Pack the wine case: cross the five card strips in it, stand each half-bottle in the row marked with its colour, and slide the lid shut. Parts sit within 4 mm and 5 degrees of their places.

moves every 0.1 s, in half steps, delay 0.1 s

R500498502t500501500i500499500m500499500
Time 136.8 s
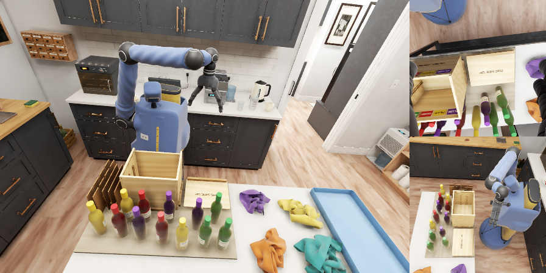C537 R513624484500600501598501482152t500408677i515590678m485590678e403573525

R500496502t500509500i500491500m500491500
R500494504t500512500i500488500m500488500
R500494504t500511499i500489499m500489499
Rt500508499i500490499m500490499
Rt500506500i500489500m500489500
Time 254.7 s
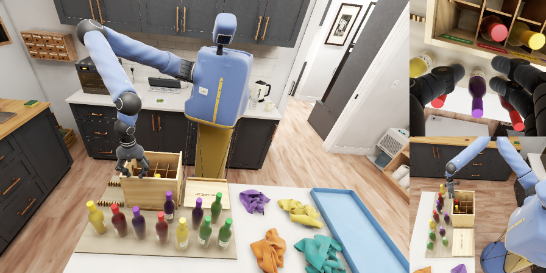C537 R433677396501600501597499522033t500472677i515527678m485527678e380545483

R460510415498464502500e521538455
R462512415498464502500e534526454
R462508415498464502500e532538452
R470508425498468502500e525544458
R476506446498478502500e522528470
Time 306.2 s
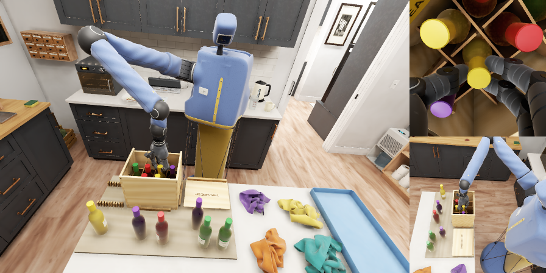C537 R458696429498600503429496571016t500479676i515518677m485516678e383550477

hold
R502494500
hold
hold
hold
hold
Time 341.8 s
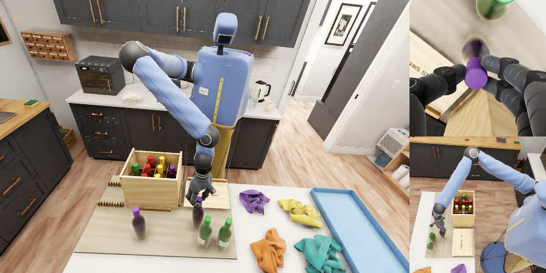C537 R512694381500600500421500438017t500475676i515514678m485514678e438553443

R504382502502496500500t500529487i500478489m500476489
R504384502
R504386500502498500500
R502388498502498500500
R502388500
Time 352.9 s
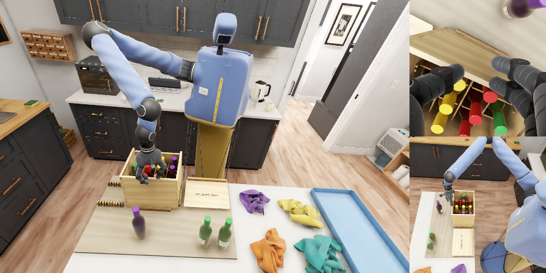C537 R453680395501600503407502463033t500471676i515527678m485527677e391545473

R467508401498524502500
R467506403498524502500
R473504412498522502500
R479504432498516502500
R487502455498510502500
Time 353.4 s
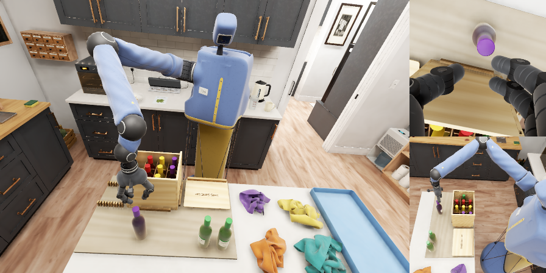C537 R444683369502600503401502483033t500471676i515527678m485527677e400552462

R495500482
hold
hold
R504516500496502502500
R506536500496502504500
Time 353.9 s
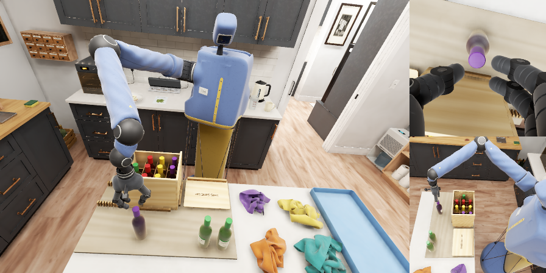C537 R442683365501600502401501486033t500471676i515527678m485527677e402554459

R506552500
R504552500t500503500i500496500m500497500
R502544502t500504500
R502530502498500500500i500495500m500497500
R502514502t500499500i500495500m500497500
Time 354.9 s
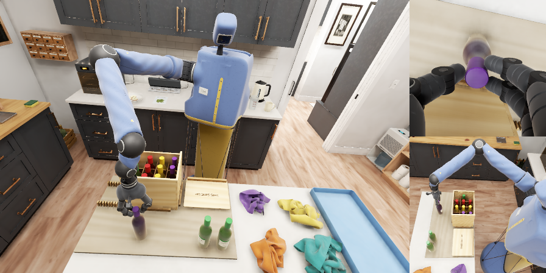C537 R443698365500600500401500487024t500472676i515517678m485520677e401563457

Rm500497501
Rt500499500m500496500
Rm500495500
Rt500504499i500496498m500496498
Rt500517495i500486495m500488495
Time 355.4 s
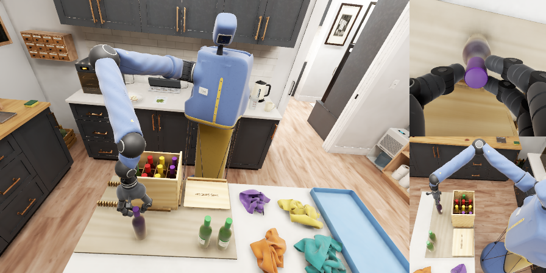C537 R443698365500600500401500487023t500471676i515518678m485516678e401563457

R504494502t500522492i500483494m500484493
R504470502500506500500t500517494i500487495m500486494
R502442500500512500500t500519492i500485494m500484493
R504412500500516500500t500522491i500483493m500482492
R504392504500518500500t500525489i500480491m500480491
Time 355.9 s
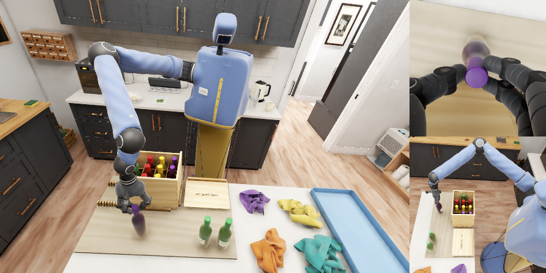C537 R443691364500600500400500493017t500475676i515515677m485515677e401560458

R506384502500520500500t500528487i500478490m500478489e511448515
R504386502502520500500m500478490e517448511
R504388500502520500500t500529487i500477490m500477490e519454509
R504390498502520500500e519456511
R502392500502522500500e521458510
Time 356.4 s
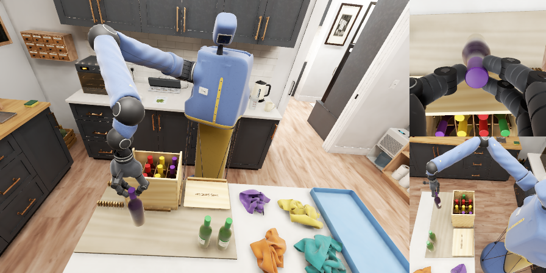C537 R443662365500600500401500511016t500476675i515515677m485514677e402546464

R502390502502522500500e523456510
R506394504502520500500e535444513
R509396509500520500500e539436517
R515410519500520502500e529448518
R516426531502520502500e520454522
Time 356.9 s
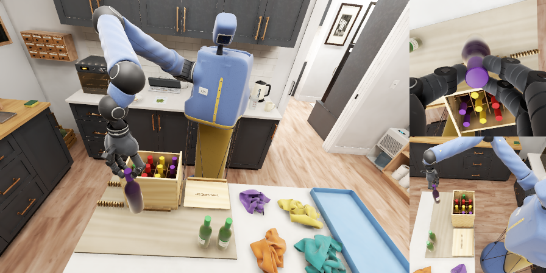C537 R443635365500600500405500530016t500476675i515515677m485514678e408530470

R521446542502518500500e514454527
R528458554502518500500e500464530
R537472571502520500500e479480533
R544482584502520500500e471486536
R547490592502520500500e483472541
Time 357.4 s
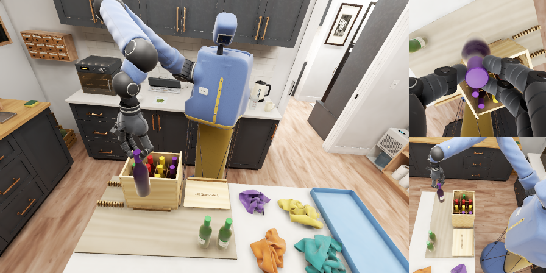C537 R450625380499600501412499548016t500476675i515515677m485514678e407519479

R551492594502520500500e485472541
R553494596502520500500e477484534
R551496594502520500500e472496528
R544498584502518500500e474502522
R539502573502516498500e479504516
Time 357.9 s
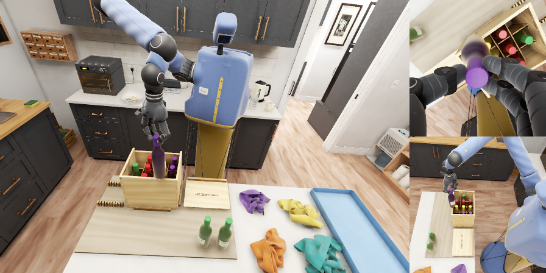C537 R463624405498600501423498563016t500476675i515515678m485514678e401513491

R534512555502512498500
R529522536502508500500
R525540518502506500500
R522556506
R518570495e495542462
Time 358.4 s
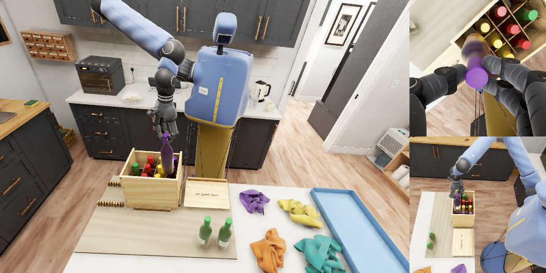C537 R470632415498600502429497570016t500476675i515515678m485514678e398515491

R517578493e499544458
R515564493e499538466
R512542497t500528487i500476488m500477489e498530474
R508516501e497516488
Re496508498
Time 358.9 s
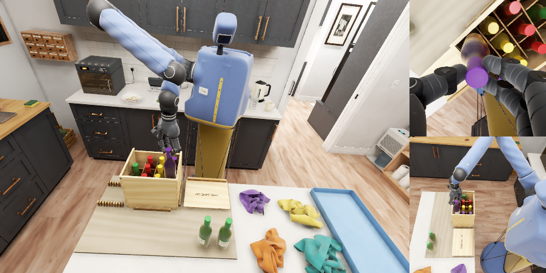C537 R473650413498600503429497570016t500476675i515515677m485514678e398525481

hold
hold
hold
R506496496
R509498493502500500500
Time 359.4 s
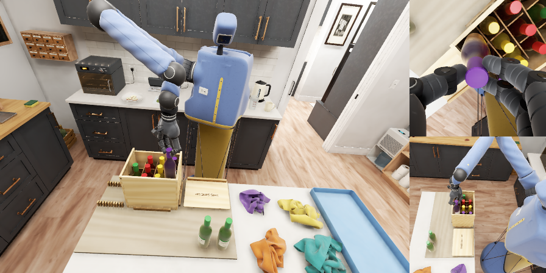C537 R473650413498600502429497570016t500476675i515515677m485514678e398525481

R508500495
R506504498
R504504500
R502504502
R502504502
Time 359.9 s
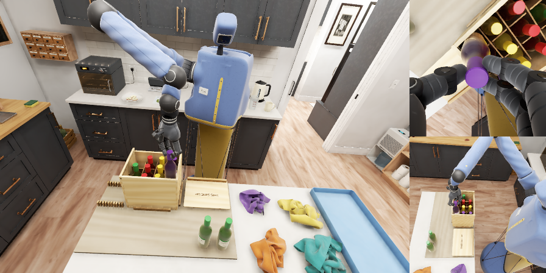C537 R474652412498600503429496570016t500476675i515515677m485514678e399527479

R504506502
R504504500
R504498500
hold
hold
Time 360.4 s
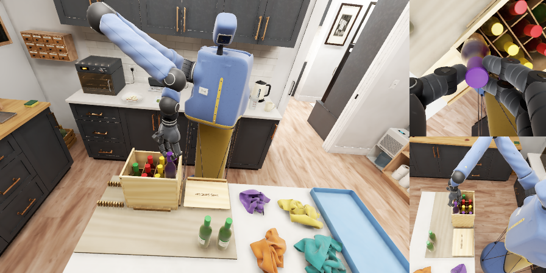C537 R474655412498600503429496570016t500476675i515515677m485514678e399528478

hold
R504520502t500524490i500480490m500481491e501514488
R504552502t500520492i500482492m500483493e498532478
R502576504498502498500t500518494i500484493m500485494e486550475
R500580504494502496500t500516494i500485493m500486494e471558482
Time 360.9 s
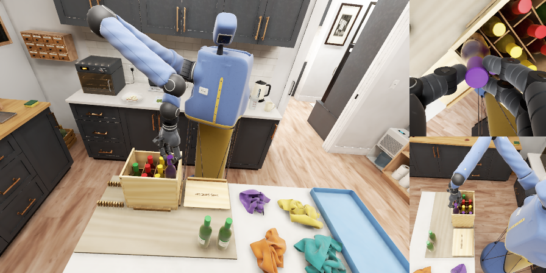C537 R474663412498600503429497570017t500475676i515515677m485514678e399531476

R498566506489500489500t500516495i500486494m500487495e454556501
R497548508485500485500t500515495i500487495m500488496
R497534510483500485500t500515495i500488495m500489496
R499528508481500485500m500490496
R502526506481500483500t500515494
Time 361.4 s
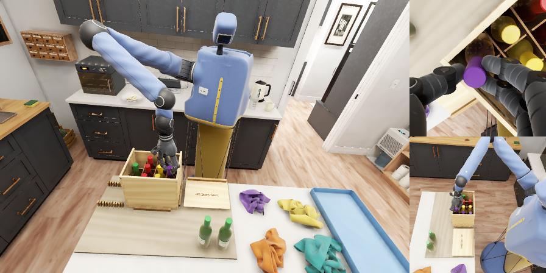C537 R473679413509599493429511570018t500474677i515514677m485514678e387545476

R500528504483502483500i500490496m500491496
R498528504483502483500
R500530506481500483500t500515494m500492497
R500530506483500485500e445558538
R502530504487500487500e462548527
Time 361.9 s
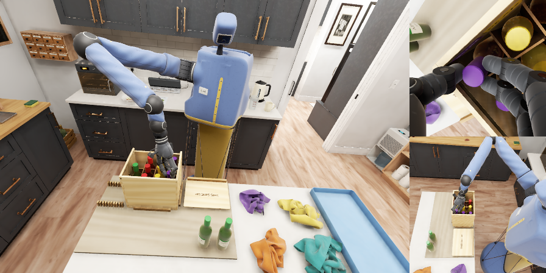C537 R472689414522595478433531567020t500473677i515515677m485515678e372558485

R504528500491500489500
R504526500493500491500
R502514500
R502502502494500496500
hold
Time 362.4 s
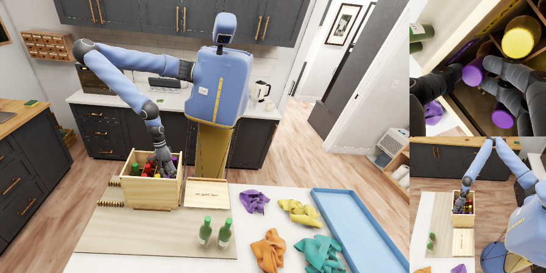C537 R472695414527593474435538566021t500472677i515516677m485515678e367566487

hold
R502494502498500498500
hold
R504496500
hold
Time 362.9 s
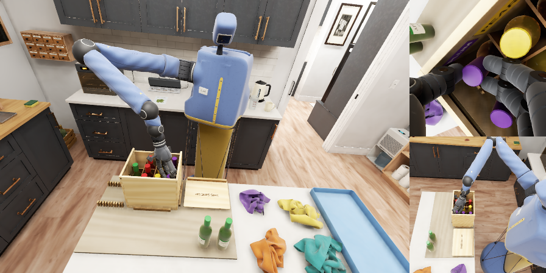C537 R472695414527593474435538566021t500472677i515516677m485515678e366566488

R502494502
hold
R504494502
hold
R502494502
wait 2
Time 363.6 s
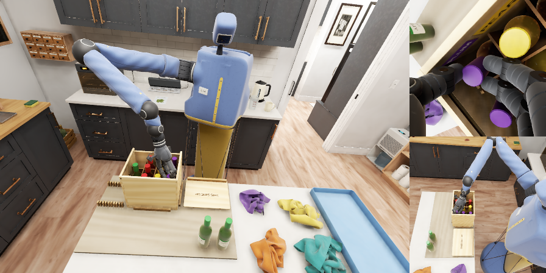C537 R472695414527593473435538566021t500472677i515516677m485515678e366566489

hold
hold
R504498500500500500500t500509497i500494498m500495498
Rt500501500i500499500m500499500
Rt500499500i500501500m500502500
Rt500498500i500502500
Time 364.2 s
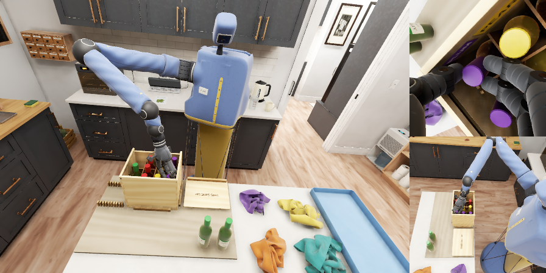C537 R472695414527593474435537566022t500471677i515516677m485515678e366566488

Ri500502500m500502500
hold
hold
hold
R504490502t500501499
R502472504
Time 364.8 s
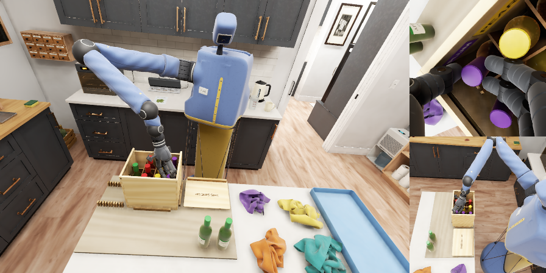C537 R472695414527592473435538566026t500469677i515518677m485517678e366567489

R500456506502500502500t500497499i500504500m500504500
R499450508506500506500
R502452506511500511500t500499500i500507500m500509500
R506458500517500517500t500503500m500507500e555438466
R510460495522500524500t500505500i500504500
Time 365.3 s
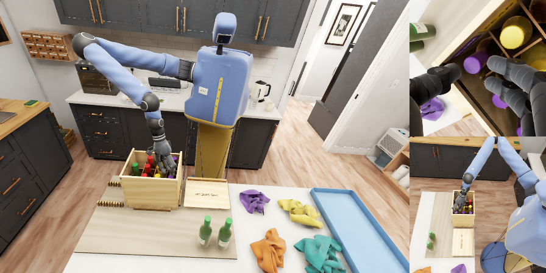C537 R471685415524594477434533567033t500467676i515522678m485522678e368559489

R515462491526500526500
R519466485526504524500
R528474476523508520500
R539482461515512515500
R554494446507518509500e585496436
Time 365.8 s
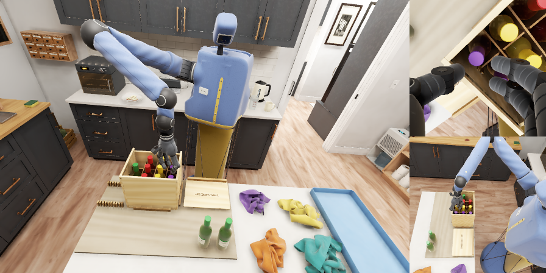C537 R474677412505600497432505573032t500472676i515526678m485527678e391543474

R567502435502522504500
R571506431500524502500
R574506429500526500500
R574506427500526500500
R572506427498524500500e578526450
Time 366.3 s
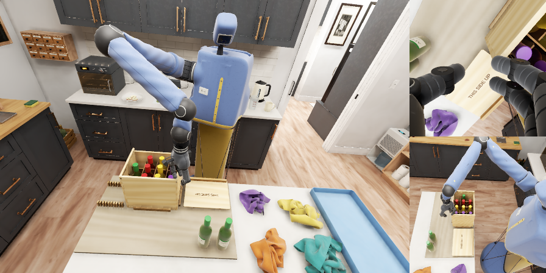C537 R490677394501600501448499585032t500472676i515526678m485527678e412546457

R574506427498524500500
R574504429498526500500
R574506429498526500500
R570508429498524502500
R567506433498524502500
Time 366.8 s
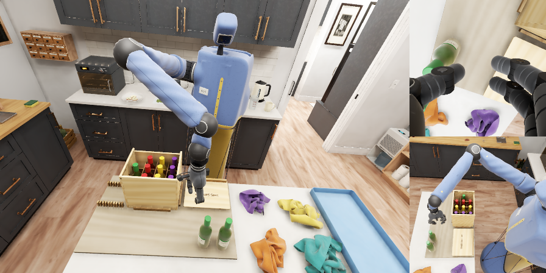C537 R509680374501600502470498595032t500472676i515526678m485527678e434554444

R561504442496520500500
R545502457496514500500
R528502474498510500500
hold
hold
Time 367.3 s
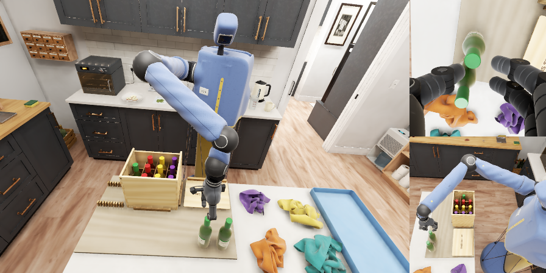C537 R523682360501600502486498599032t500472676i515526678m485527678e452561438

R500496502
hold
hold
hold
R500498500
hold
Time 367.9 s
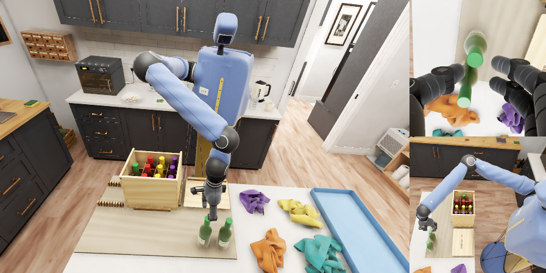C537 R523682359501600501486499599032t500472676i515526678m485527678e452561437

hold
hold
R504520500
R506542498498500502500
R506556498e515536487
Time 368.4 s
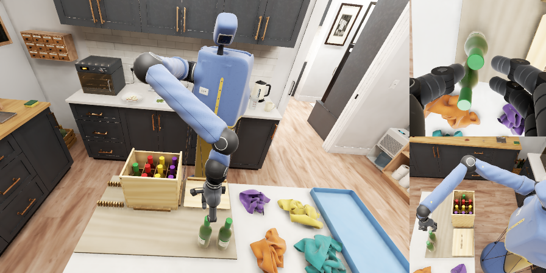C537 R523685359501600501486499599032t500472676i515526678m485527678e452562437

R502558500t500503500i500497500m500496500e513538487
R502550502t500504500i500496500m500495500e509536489
R502536504500500500500t500504500m500495500
R502518504t500504500i500496500m500495500
Rt500499500i500496500m500495500
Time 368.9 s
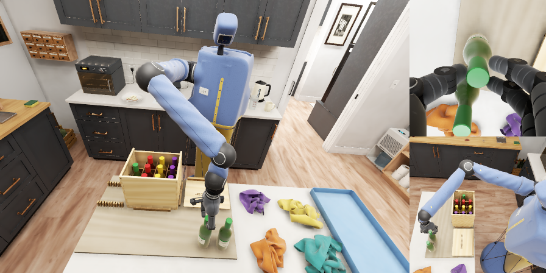C537 R523698359500600501486499599025t500475676i515523678m485522678e454570435

Rm500495500
Ri500496500m500495500
R502498502i500496501m500495500
Rm500495500
Ri500495500m500500499
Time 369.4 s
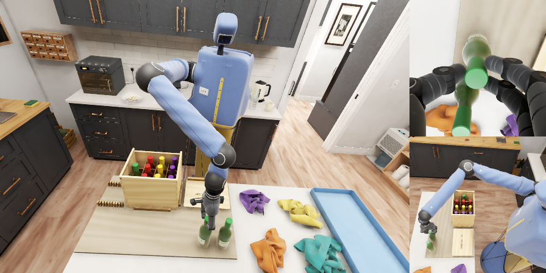C537 R523698359500600501486499599021t500473677i515518678m485516679e454570435

Rt500505498i500496498m500495498
Rt500518494i500488495m500487495
Rt500523491i500484493m500482493
R502492502
R502470502500504500500m500482493
R502440502500508500500t500523491i500483493m500481492
R502408502498512500500t500526489i500481492m500479491
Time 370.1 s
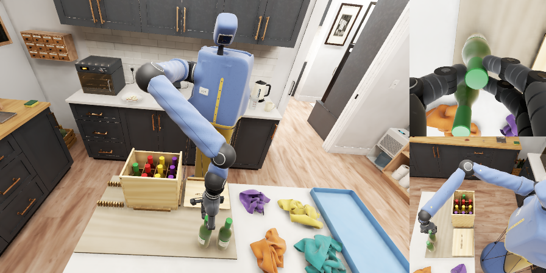C537 R523697359500600501487499599017t500475676i515515678m485514678e454569435

R502388504500514500500t500528487i500479490m500477489
R502380504500516500500t500529486i500477489m500475488
R502382502500516500500e513438519
R502388502502516500500e528424524
R504388500502514500500e532426526
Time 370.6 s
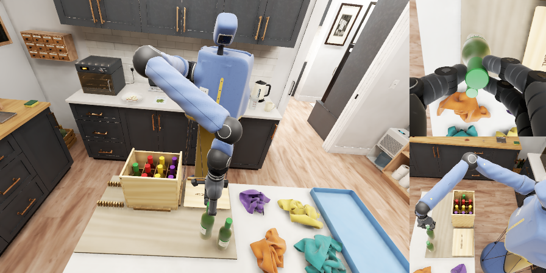C537 R523670359500600500500500600016t500476676i515515678m485514678e452554440

R504386500500514500500e532428528
R502386502500516500500e534426533
R498392506500516500500e528438528
R493400510500514500500e524442530
R481414515500514500500e514442533
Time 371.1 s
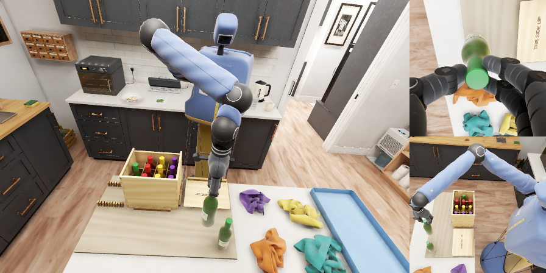C537 R523641359500600500515500599016t500476676i515515678m485514678e458533449

R468432522502514500500e492456529
R456450531502514500500e464472523
R441464538500514500500e444480522
R426478547500514500500e424486526
R414486554502516500500e411490531
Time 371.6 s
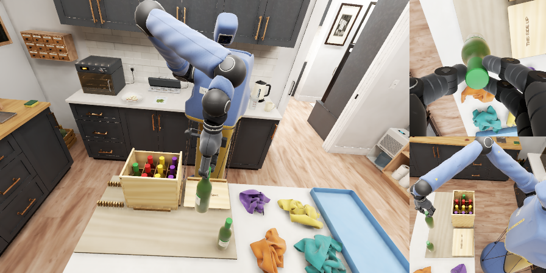C537 R513625365500600500528500596016t500476676i515515678m485514678e451521458

R409492559502516500500e411488535
R409492559502516500500e424472548
R413494560502516500500e428474553
R415492558502514500500e424488548
R414494556502514500500e420498546
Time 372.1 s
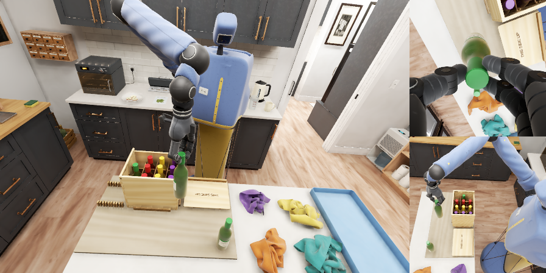C537 R488624380501600501542499591016t500476676i515515678m485514678e426515471

R412494553502516500500e422500548
R410494555502516500500e422502550
R411494557502514500500e426504553
R413492560502514500500e428504557
R413492558502516502500e432506557
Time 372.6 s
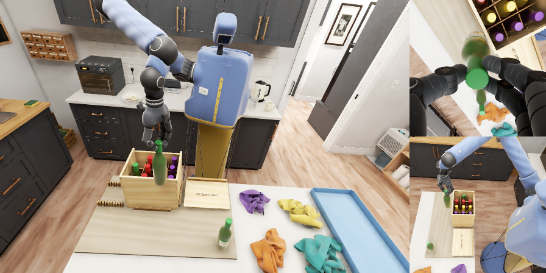C537 R463625395502600501554498584016t500476676i515515678m485514678e403514487

R414492556502516502500e435508557
R416494556502514500500e437510559
R418496554502514500500e441510560
R426498547502514500500e450512552
R443508534502510502500e461516535
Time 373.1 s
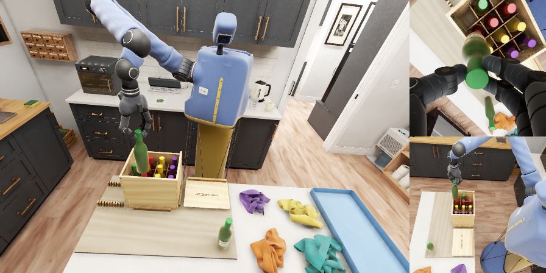C537 R439624410502600502565497576016t500476676i515515678m485514678e385516505

R458520523500506502500e470520520
R471538510500504502500e474526504
R478554500e477534490
R484570493500502500500e482542479
R487578489e482548473
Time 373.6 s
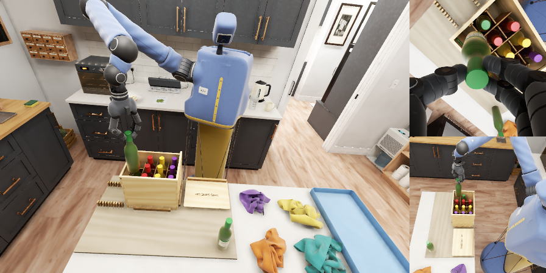C537 R427634415502600502570497571016t500476676i515515678m485514678e376522510

R491566491e478554472
R496544496
R500518500
hold
hold
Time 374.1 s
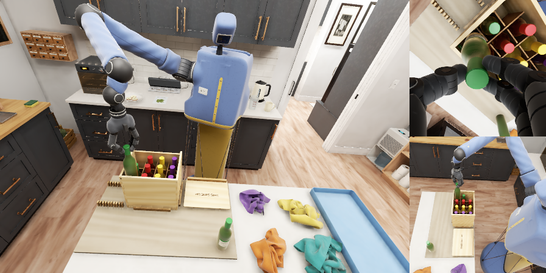C537 R424650413502600502570497571016t500476676i515515678m485514678e372532505

hold
hold
hold
R502496500
R500498498
